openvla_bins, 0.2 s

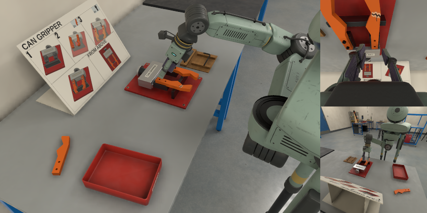R 21 -136 977, -36 51 78, -45 63 -63, 44. Base. Camera 712, -2 -70 -71

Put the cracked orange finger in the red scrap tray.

127 132 128 130 124 123 94 128 128 128
